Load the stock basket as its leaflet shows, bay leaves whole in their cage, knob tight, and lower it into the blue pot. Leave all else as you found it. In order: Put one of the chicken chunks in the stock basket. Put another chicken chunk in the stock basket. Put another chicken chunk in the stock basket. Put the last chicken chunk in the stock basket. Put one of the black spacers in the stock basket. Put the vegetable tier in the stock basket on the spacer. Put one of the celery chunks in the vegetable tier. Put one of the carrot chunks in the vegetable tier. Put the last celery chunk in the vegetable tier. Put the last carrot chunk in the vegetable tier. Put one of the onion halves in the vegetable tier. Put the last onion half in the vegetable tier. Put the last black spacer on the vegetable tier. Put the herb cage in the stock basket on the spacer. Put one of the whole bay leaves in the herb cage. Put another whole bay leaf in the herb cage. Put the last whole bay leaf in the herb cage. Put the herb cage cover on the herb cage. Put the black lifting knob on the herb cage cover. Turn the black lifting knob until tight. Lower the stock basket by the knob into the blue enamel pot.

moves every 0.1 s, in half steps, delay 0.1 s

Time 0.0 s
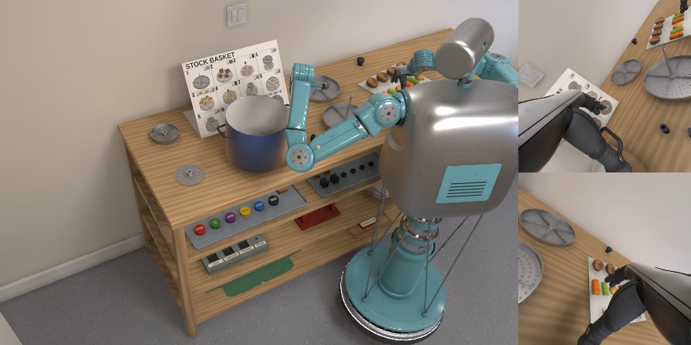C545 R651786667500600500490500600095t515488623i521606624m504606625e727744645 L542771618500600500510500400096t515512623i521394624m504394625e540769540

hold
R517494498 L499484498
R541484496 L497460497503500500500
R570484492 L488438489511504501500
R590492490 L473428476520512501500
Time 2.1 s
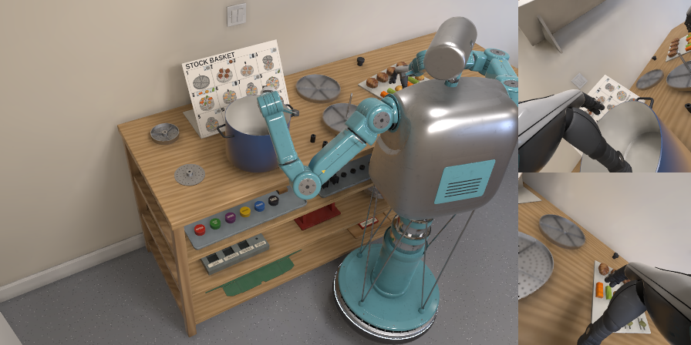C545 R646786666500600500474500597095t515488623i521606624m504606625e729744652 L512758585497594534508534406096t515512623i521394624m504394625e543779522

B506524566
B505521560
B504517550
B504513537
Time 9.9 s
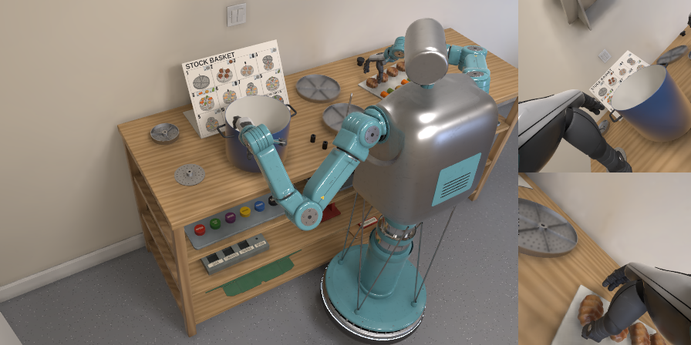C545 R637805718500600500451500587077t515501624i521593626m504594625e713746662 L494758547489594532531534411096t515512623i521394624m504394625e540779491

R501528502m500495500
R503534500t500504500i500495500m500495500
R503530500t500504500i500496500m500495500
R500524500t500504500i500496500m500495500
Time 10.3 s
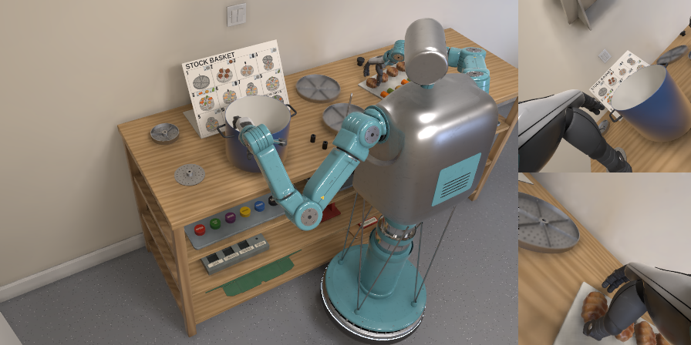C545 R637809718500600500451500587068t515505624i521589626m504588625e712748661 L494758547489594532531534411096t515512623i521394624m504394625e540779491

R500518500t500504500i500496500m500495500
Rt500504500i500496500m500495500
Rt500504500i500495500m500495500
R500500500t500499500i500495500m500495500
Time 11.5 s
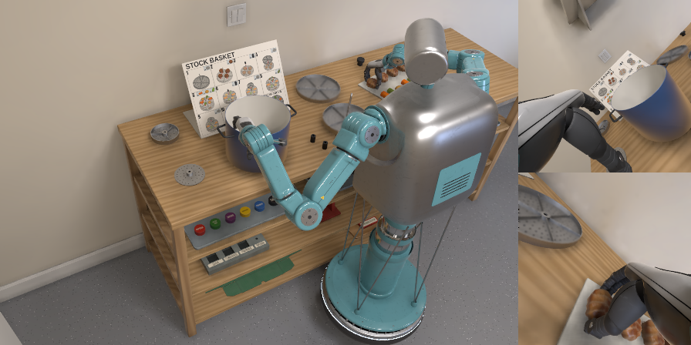C545 R637813718500600500451500587051t515508624i521574626m504574625e712750661 L494758547489594532531534411096t515512623i521394624m504394625e540779491

R500470500
R496440495500498500500t500512499i500492499m500495499
R477432464500486500500
R455442430499470498500m500495499
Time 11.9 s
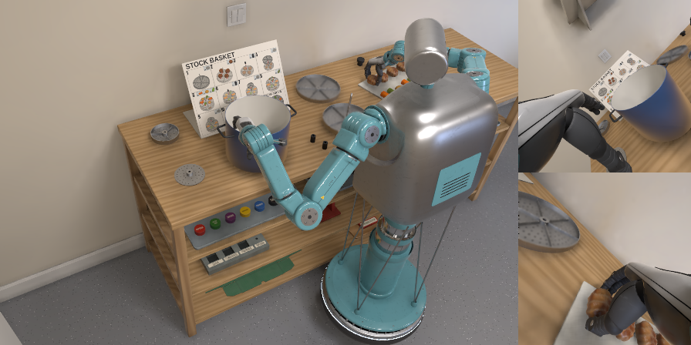C545 R637807718500600500450499587047t515511624i521574625m504574625e713748661 L494758547489594532531534411096t515512623i521394624m504394625e540779491

R441458408499462498500t501511499e500482503
R434470398500458500500e494484505
R432478392500454500500
R432482392500454500500
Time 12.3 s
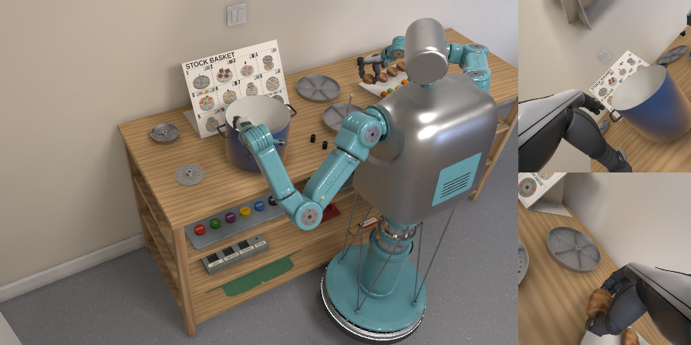C545 R626797700500600501430500571047t515511624i521573625m504573625e713744662 L494758547489594532531534411096t515512623i521394624m504394625e540778491

R431482391497454500500
R432486392497454500500
R437500401498458501500
R447520419500466500500
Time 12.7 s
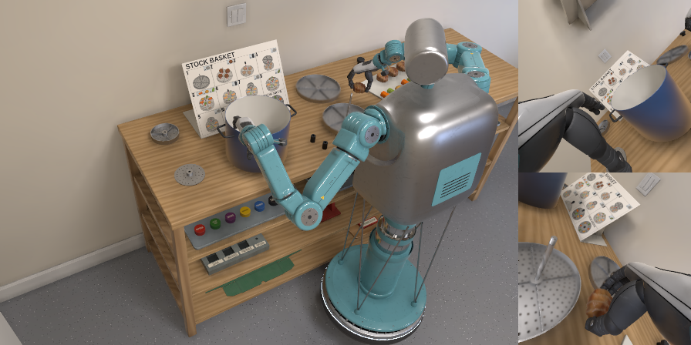C545 R611794676500600500410500544047t516511624i521573625m504573625e706744664 L494758547489594532531534411096t515512623i521394624m504394625e540779491

R469540453500480500500e470518502
R490550482e490518498
R500534497
hold
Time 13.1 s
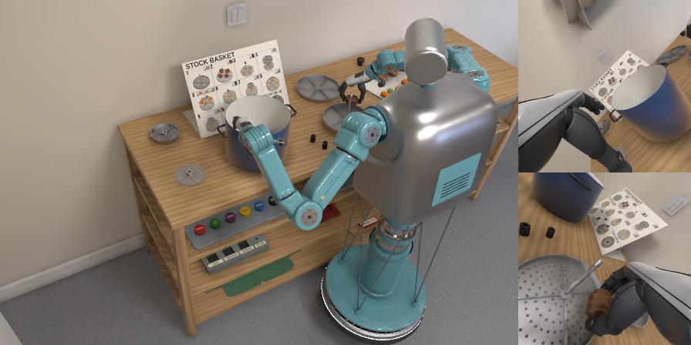C545 R604801665500600501404500528046t516511624i521573625m504573625e700748665 L493758547489594532531534411096t515512623i521394624m504394625e540779491

hold
hold
R498516501
R498532501
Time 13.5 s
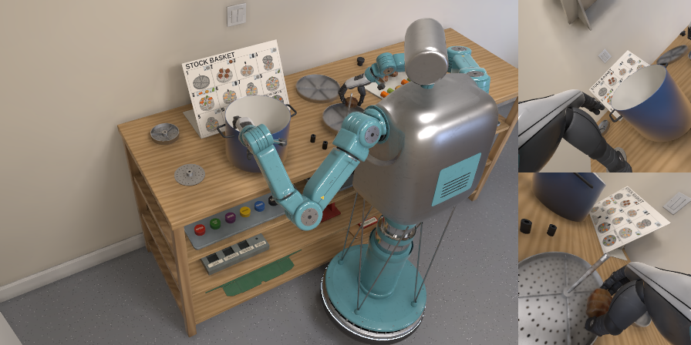C545 R604803665500600500404500528046t516511624i521573625m504573625e700749665 L494758547489594532531534411096t515512623i521394624m504394625e540779491

R498538501
R500536500
R499528498
R500520500
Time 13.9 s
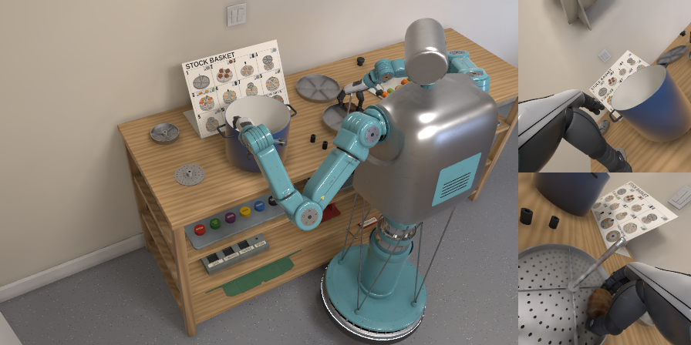C545 R604810665500600500404500528046t516511624i521573625m504573625e699753664 L494758547489594532531534411096t515512623i521394624m504394625e540779491

R500510500
hold
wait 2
Rt500506500i500497500m500498500
Rt499500500i500499500m500499500
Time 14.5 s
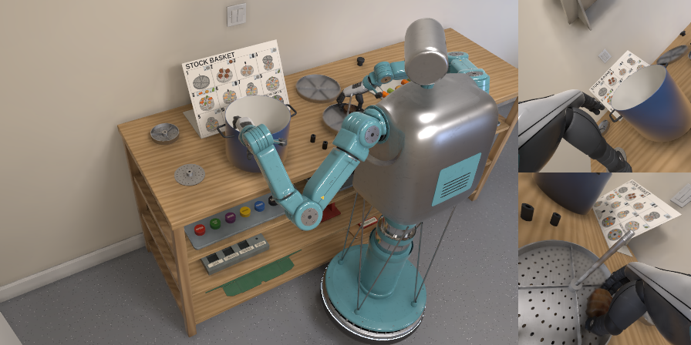C545 R604812665500600500404500528046t516511624i521573625m504573625e699754663 L494758547489594532531534411096t515512623i521394624m504394625e540779491

Rt500499500i500501500m500501500
Rt500499500i500502500m500502500
Rt500498500i500502500m500503500
Rt500498500i500503500m500503500
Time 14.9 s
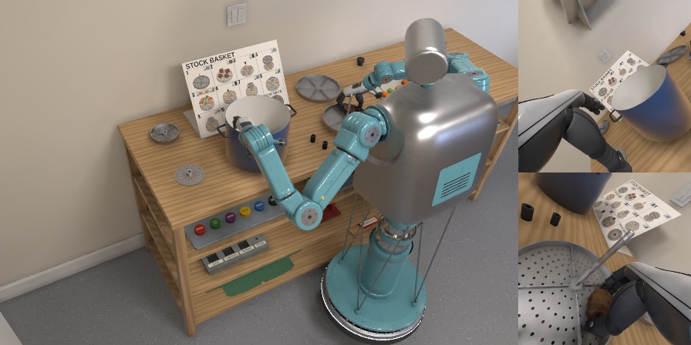C545 R604812665500600500404500528050t515509624i521575626m504574625e699754663 L494758547489594532531534411096t515512623i521394624m504394625e540779491

Rt500497500i500508500m500508500
Rt500499500
Rt500502500
Rt500504500
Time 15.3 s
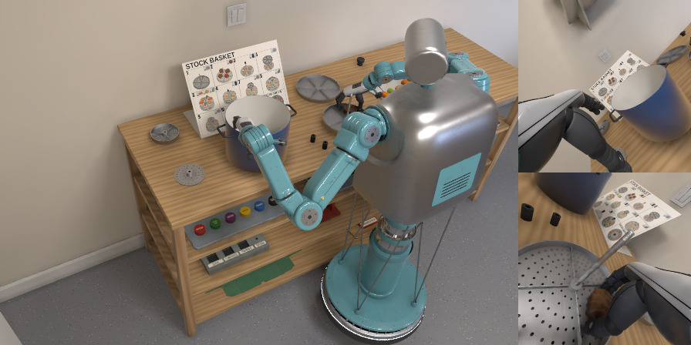C545 R604812665500600500404500528060t515506624i522582626m504582625e699754663 L494758547489594532531534411096t515512623i521394624m504394625e540779491

hold
hold
hold
R500470500t500498500i500503500m500503500
R505440506499502498500t500493500i500508500m500508500
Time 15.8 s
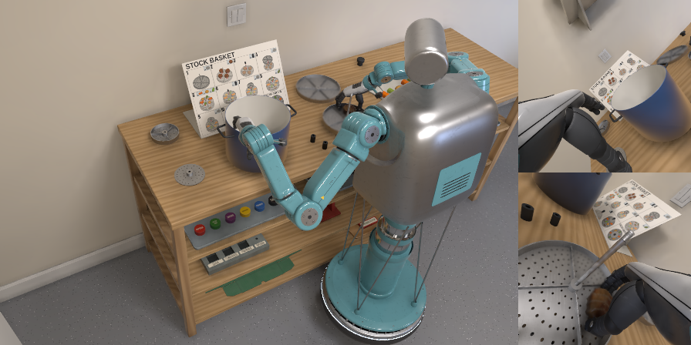C545 R604812665500600500404500529058t516510624i522583626m504583625e699754663 L494758547489594532531534411096t515512623i521394624m504394625e540779491

R526436533499512498500t500491500i500510500m500510500
R551450561500524500500
R570468582500534500500e560472490
R578484591500538500500e560476487
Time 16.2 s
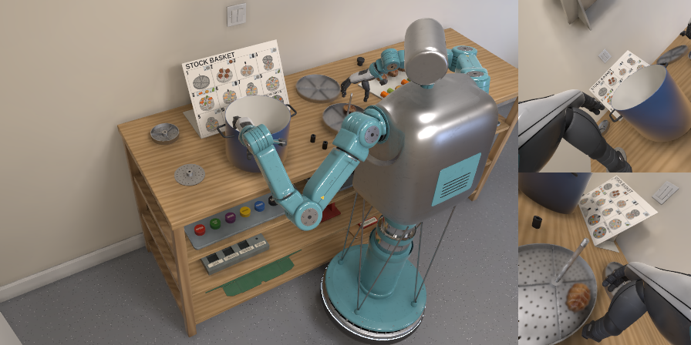C545 R611800674500600500408500540076t515501624i522593626m504593625e705748664 L493758547489594532531534411096t515512623i521394624m504394625e540779491

R582492596500540500500
R583496597500540500500
R583494597500542500500
R582494596500542500500
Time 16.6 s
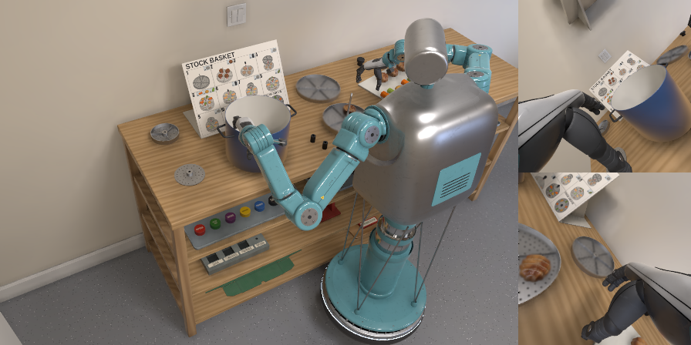C545 R628798695500600500424500565078t515500624i522594626m504593625e716744661 L494758547489594532531534411096t515512623i521394624m504394625e540779491

R582496596502540499500
R582496596502540499500e516488494
R582494596500540500500e510486496
R583494597500540500500
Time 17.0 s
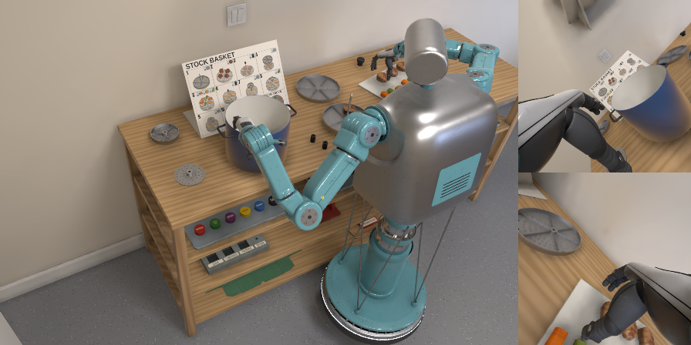C545 R646797715500600499447500585078t515500624i522594626m504593625e722743658 L494758547489594532531534411096t515512623i521394624m504394625e540779491

R583494597502540499500
R582496596502540499500
R582496596502542499500
R579500593502540499500
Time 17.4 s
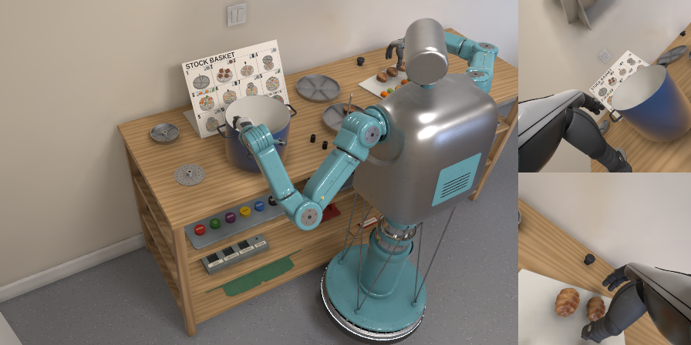C545 R664796736499600499475501597078t515500624i522594626m504593625e720742659 L494758547489594532531534411096t515512623i521394624m504394625e540779491

R572510588502536499500
R562526576502532499500
R535542546502520499500
R512550516
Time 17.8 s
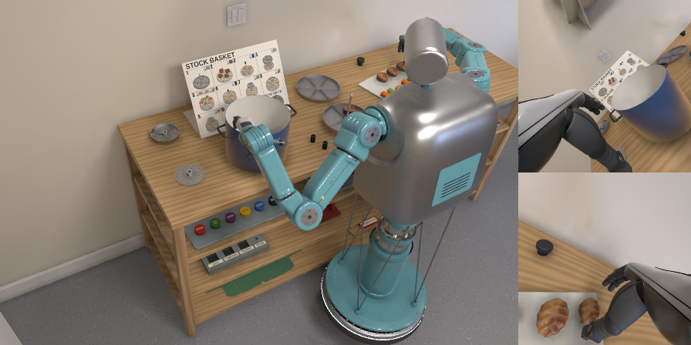C545 R678799754499600499500501600078t515500624i522594626m504594625e710743663 L494758547489594532531534411096t515512623i521394624m504394625e540779491

R501536502
hold
hold
hold
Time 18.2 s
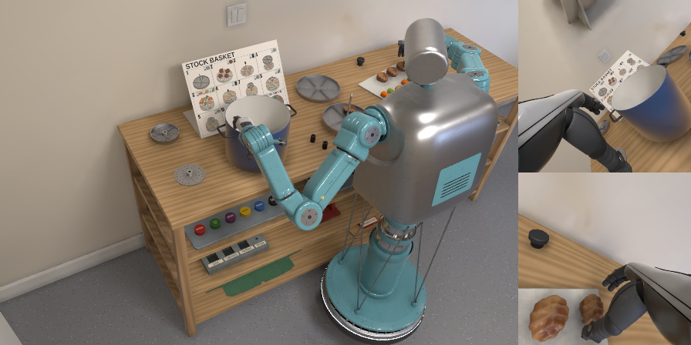C545 R679805754500600499501501600078t515500624i522594626m504594625e707746664 L494758547489594532531534411096t515512623i521394624m504394625e540779491

R500514500t500505500i500496500m500495500
R503528500e494504500
R500532500t500505500i500496500m500495500
R500528500t499505500i500496500m500495500
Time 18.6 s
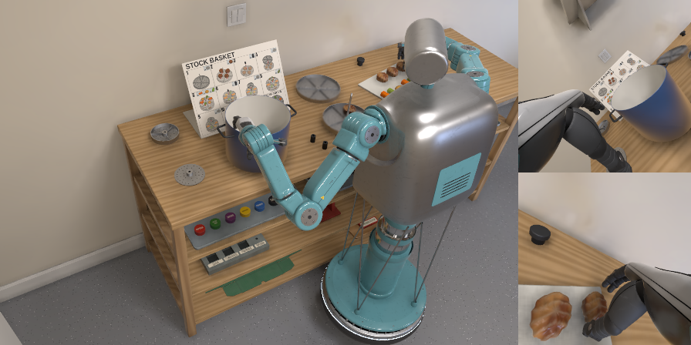C545 R680809754500600499501501600070t516504624i522590626m504589625e706747664 L494758547489594532531534411096t515512623i521394624m504394625e540779491

R500524500502500499500t499505500i500496500m500495500
R501516502t500504500i500496500m500495500
R500510500t500504500i500496500m500495500
Rt500504500i500496500m500495500
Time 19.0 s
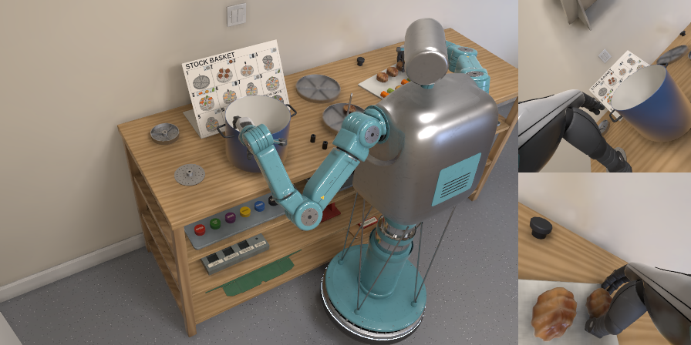C545 R679813754500600500501500600059t515510624i521585626m504583625e705749664 L494758547489594532531534411096t515512623i521394624m504394625e540779491

Rt500504500i500495500m500495500
Rt500504500i500495500m500495500
Rt500504500i500495500m500495500
Rt500499500i500495500m500500499
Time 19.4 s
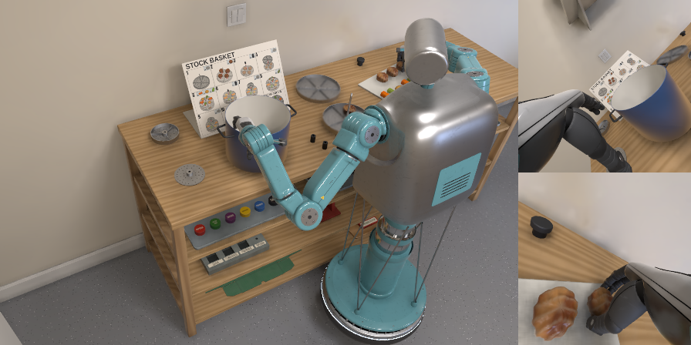C545 R679813754500600500501500600050t515513624i521579626m504578626e704749664 L494758547489594532531534411096t515512623i521394624m504394625e540779491

Ri500495500m500501500
Ri500495500
Rt500503500i500499500m500499500
Rt501509499i499498499m500497499
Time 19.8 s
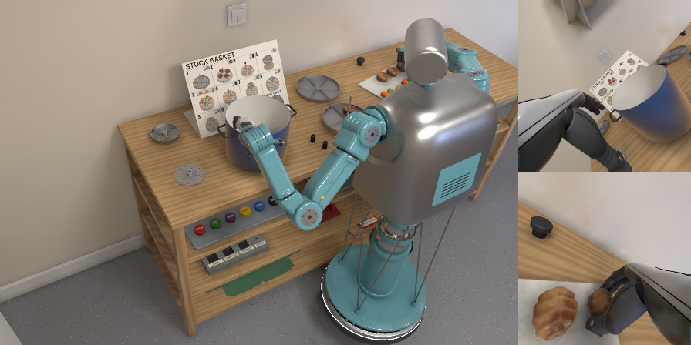C545 R679813754501600500501500600050t515511625i521575626m504579625e704749664 L494758547489594532531534411096t515512623i521394624m504394625e540779491

R500494500t501513499i499495499m500496499
R500468500i500494499
R500436497t500511499i500492499m500495500
R491412484
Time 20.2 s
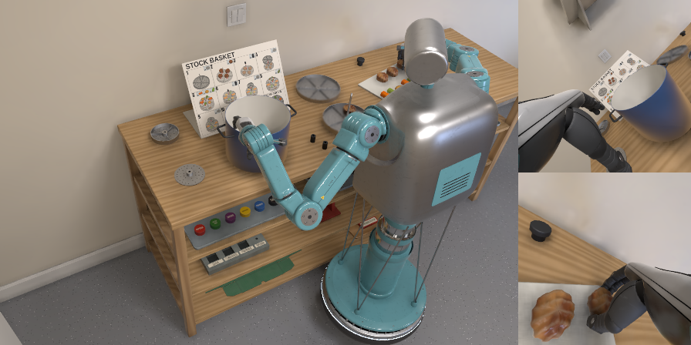C545 R679809755501600500501500600046t515515624i521575625m504577625e705748664 L494758547489594532531534411096t515512623i521394624m504394625e540779491

R478406466498502501500m500495499
R460428436498506501500
R441460408500508500500
R432486392500508500500e536490484
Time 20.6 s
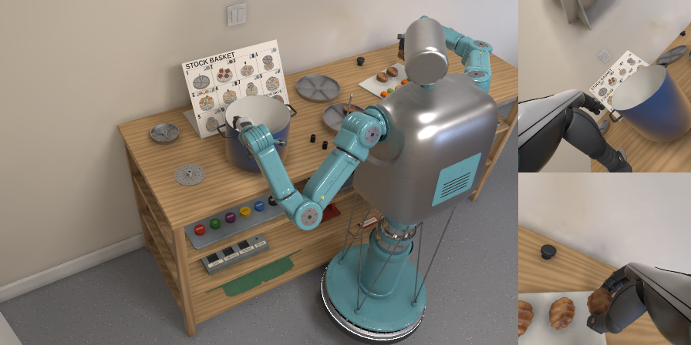C545 R673792744500600501504499600045t515515624i521574625m504576625e715741662 L494758547489594532531534411096t515512623i521394624m504394625e540779491

R429498389497508500500e520492490
R429500389497508500500e506498498
R429502389497508500500e493504504
R429502389497508500500e481506509
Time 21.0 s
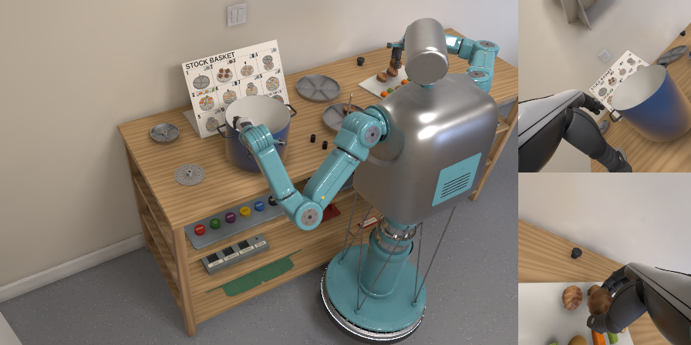C545 R659791721500600501510499600045t515515624i521574625m504576625e720740659 L494758547489594532531534411096t515512623i521394624m504394625e540779491

R429502389497508500500e469508514
R429502389497508500500e455512518
R428504388497508500500e443514520
R428504388497508500500e428516521
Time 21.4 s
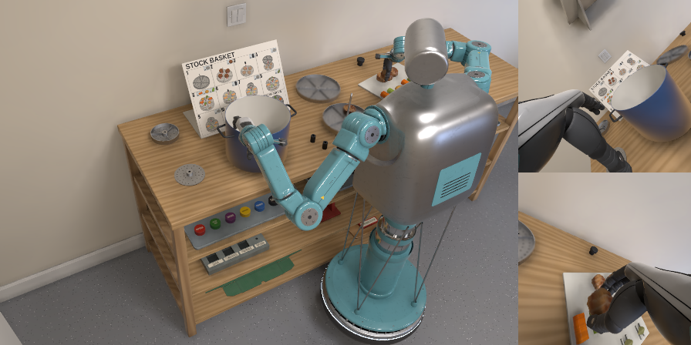C545 R644791698500600501516499599045t515515624i521574625m504576625e714742662 L494758547489594532531534411096t515512623i521394624m504394625e540779491

R428502388497508500500e414518520
R428502388497508500500e401496521
R428502388499508498500e390468520
R429502389500508500500e376450510
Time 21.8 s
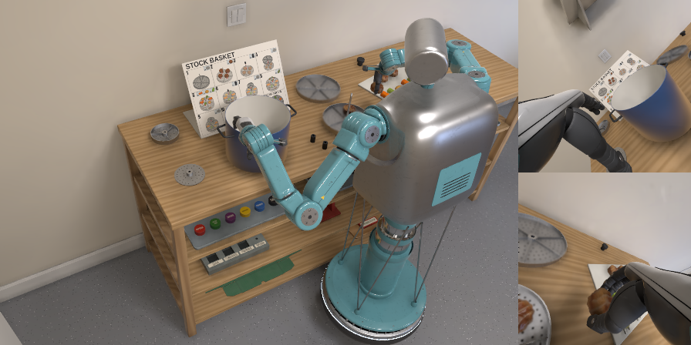C545 R629791674500600500522500598045t515515624i521574625m504576625e697743666 L494758547489594532531534411096t515512623i521394624m504394625e540779491

R431506391499508498500e368448499
R437520401499508498500e373456486
R447534416499506498500e390466477
R469548450e426476480
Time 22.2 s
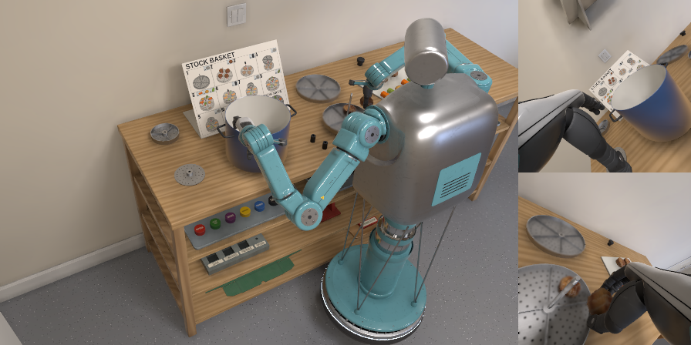C545 R615794652500600501527499596045t515515624i521574625m504576625e671734666 L493758547489594532531534411096t515512623i521394624m504394625e540779491

R490552482498502501500e463484488
R500534500e488490495
hold
R500500500
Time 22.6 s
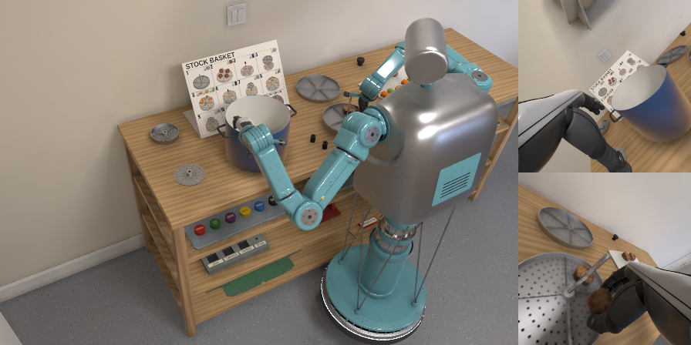C545 R613803648500600500529500596045t515515624i521574625m504576625e660730663 L494758547489594532531534411096t515512623i521394624m504394625e540778491

hold
R500502500
R500516500
R503530500
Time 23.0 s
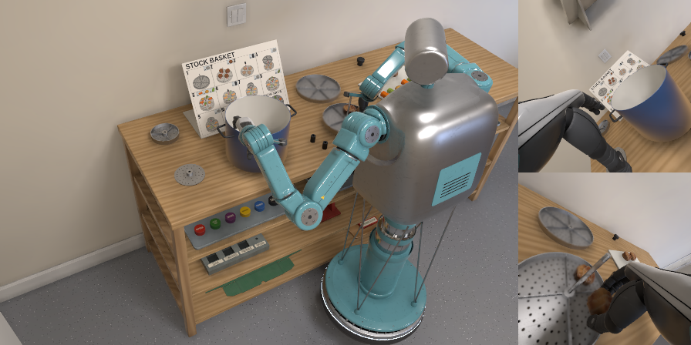C545 R613803648500600500528500596045t515515624i521574625m504576625e660730663 L494758547489594532531534411096t515512623i521394624m504394625e540778491

R503538500
R500536500
R500528500
R500518500
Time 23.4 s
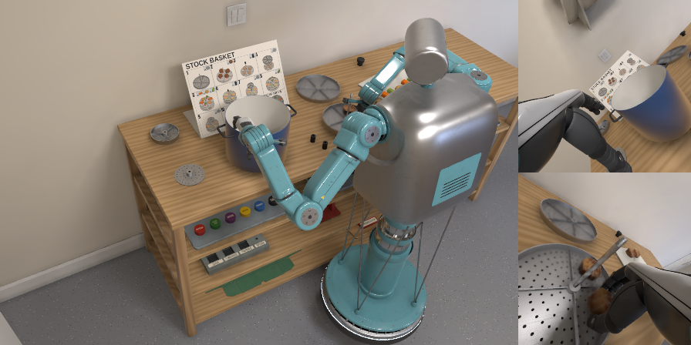C545 R613811648500600500528500596045t515515624i521574625m504576625e659735663 L494758547489594532531534411096t515512623i521394624m504394625e540778491

hold
R500502500
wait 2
Rt500506500i500497500m500498500
Rt501500500i500499500m500499500
Rt500499500i500501500m500501500
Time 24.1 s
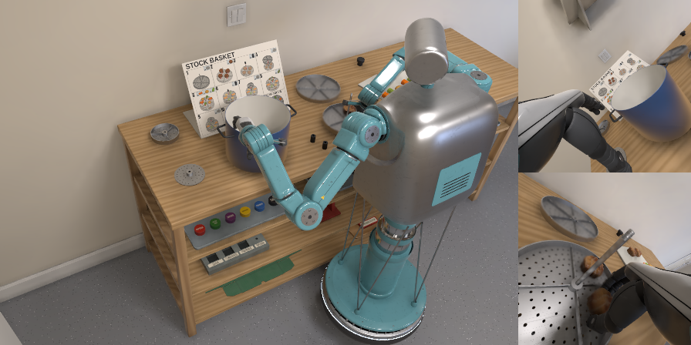C545 R613812648500600500528500596046t515514625i521575626m504576625e659736662 L494758547489594532531534411096t515512623i521394624m504394625e540778491

Rt500499500i500502500m500502500
Rt500499500i500503500m500503500
Rt500498500i500503500m500503500
Rt500496500i500507500m500505500
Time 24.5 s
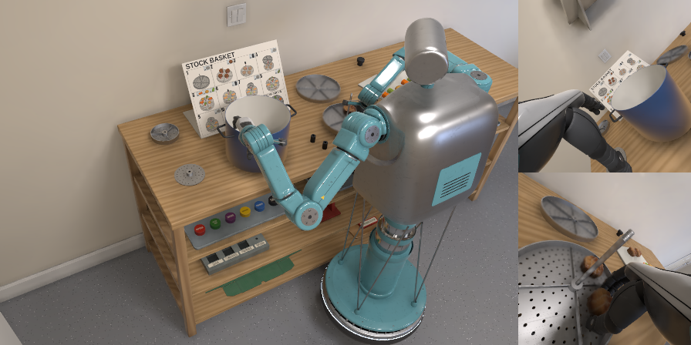C545 R613812648500600500528500596050t515512625i521577626m504579625e659736662 L494758547489594532531534411096t515512623i521394624m504394625e540778491

Rt500497500
Rt500499500
hold
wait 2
R500470500t500495500i500506500m500506500
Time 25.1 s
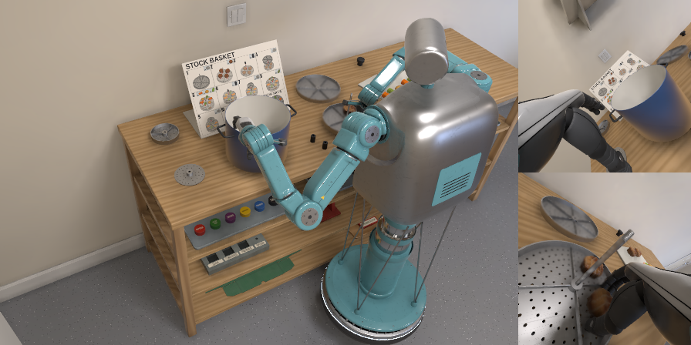C545 R613812648500600500528500596058t515510625i521583626m504583625e659736662 L494758547489594532531534411096t515512623i521394624m504394625e540778491

R502440506t500490500i500510500m500510500e510456505
R517436538499496498500
R535448573499492498500
R547466599500490500500
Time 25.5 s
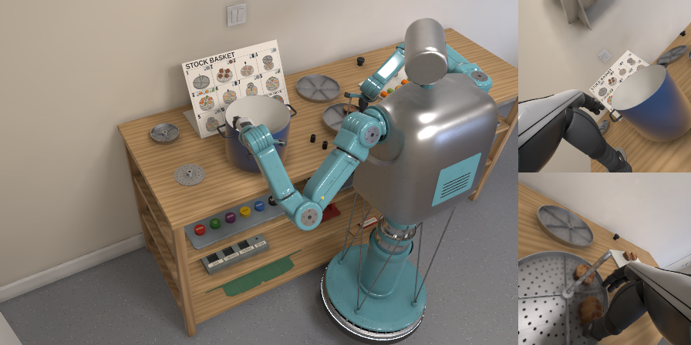C545 R614803651500600500527500596075t515501625i521592626m504592625e663729664 L493758547489594532531534411096t515512623i521394624m504394625e540779491

R552482611500490500500
R554490615500490500500e600480505
R555492617500488500500e594482498
R555492617503488500500
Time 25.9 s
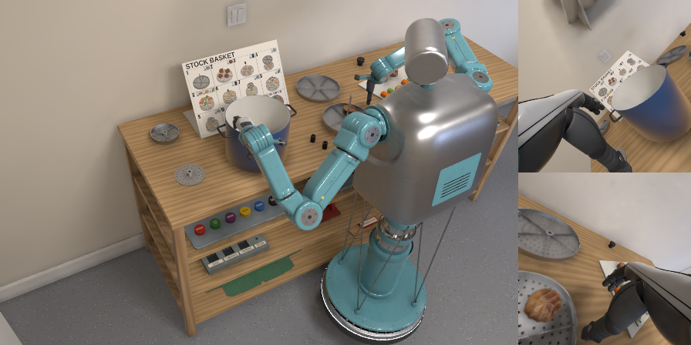C545 R625798674500600499520501598078t515500625i521593626m504593625e685723667 L494758547489594533531534411096t515512623i521394624m504394625e540779491

R556492616503490500500
R555492614500490500500
R554492615500488500500e552500489
R555494617501488502500e537502491
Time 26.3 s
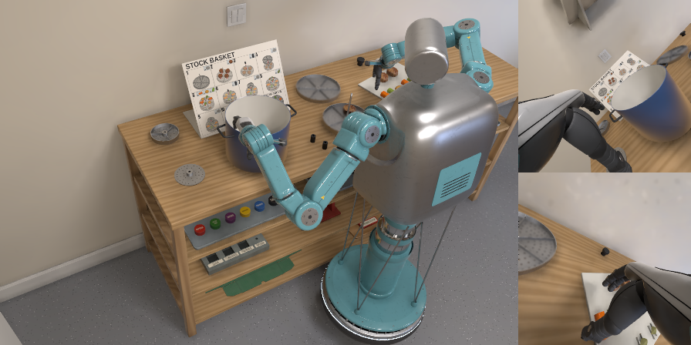C545 R637796699500600499512501599078t515499625i521593626m504593625e702723666 L494758547489594533531534411096t515512623i521394624m504394625e540779491

R554496615501490502500e524508494
R548508607502490499500e511516498
R542524591502490499500e497518503
R525542555
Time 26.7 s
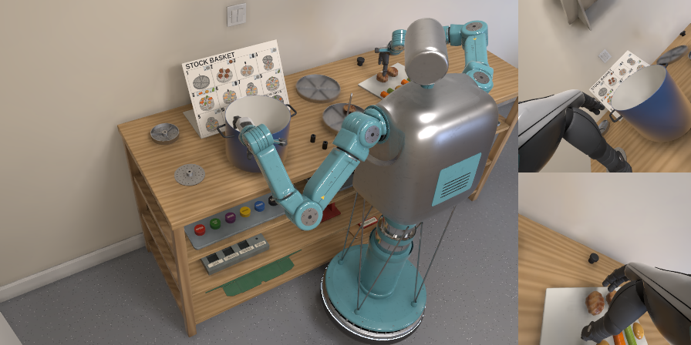C545 R648796723500600499504501600078t515499625i521593626m504593625e708724664 L494758547489594532531534411096t515512623i521394624m504394625e540779491

R507550520
R497536500501500502500
R497514497
hold
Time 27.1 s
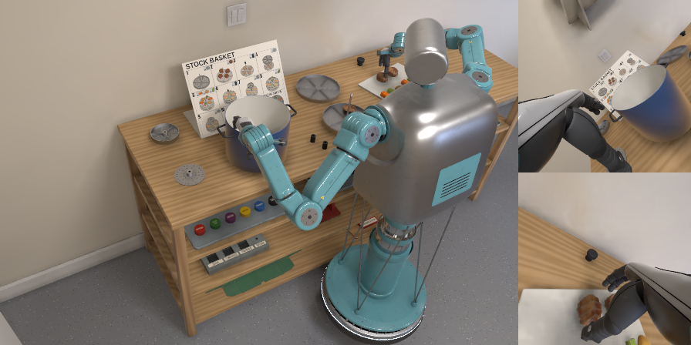C545 R651804730500600500501500600078t515499625i521593626m504593625e706728665 L494758547489594532531534411096t515512623i521394624m504394625e540779491

hold
R500514500t500502500i500498500m500497500
R500528500t500504500i500496500m500495500
R502534499i500496500
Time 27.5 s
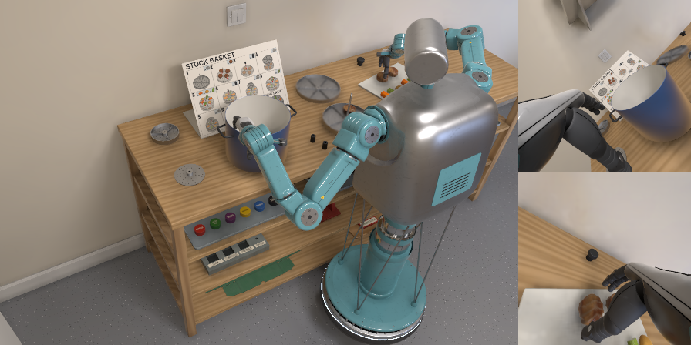C545 R651806730500600500501500600077t515500625i521593626m504592625e706729665 L494758547489594532531534411096t515512623i521394624m504394625e540779491

R500532500t500504500i500496500m500495500
R500526500t500504500i500496500m500495500
R500516500t500504500i500496500m500495500
R500508500t500504500i500496500m500495500
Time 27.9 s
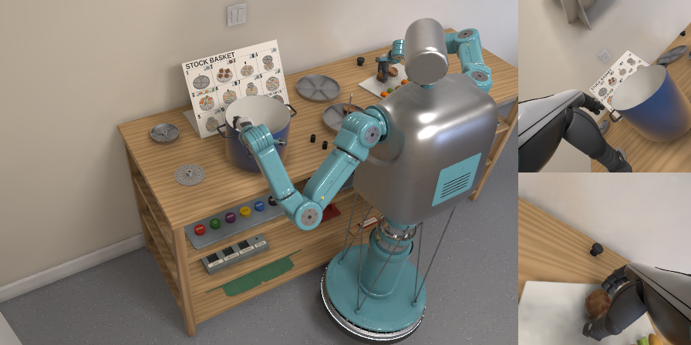C545 R651812730500600500501500600066t515505625i521588626m504586625e704733666 L494758547489594532531534411096t515512623i521394624m504394625e540779491

R500504500t500504500i500496500m500495500
Rt500504500i500495500m500495500
Rt500504500i500495500m500495500
Rt500504500i500495500m500495500
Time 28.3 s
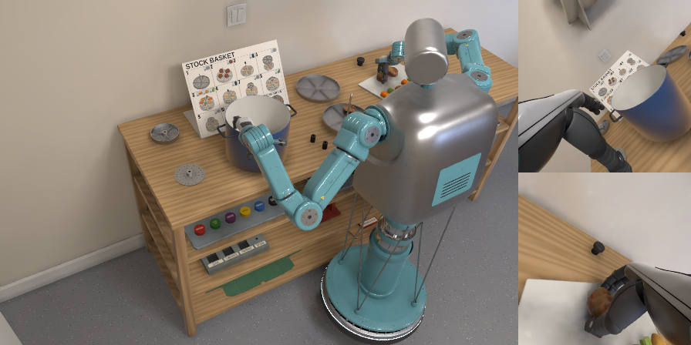C545 R651814730500600500501500600056t515509625i521582626m504580625e704733666 L494758547489594532531534411096t515512623i521394624m504394625e540779491

Rt500504500i500495500m500495500
Rt500499500i500495500m500499500
Ri500495500
Ri500494500
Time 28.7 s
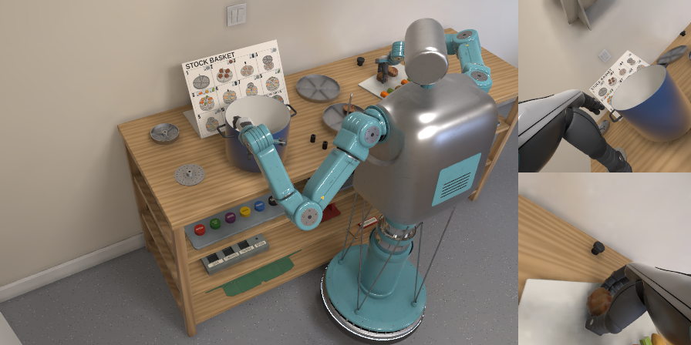C545 R651813730500600500501500600049t516512625i521576626m504576626e704733666 L494758547489594532531534411096t515512623i521394624m504394625e540779491

Rt500504500i500499500m500498500
R500494500t500509499i500498499m500497499
R500470500t500514499i500496499m500496499
R496444495500502500500t500512499i499494499e510468496
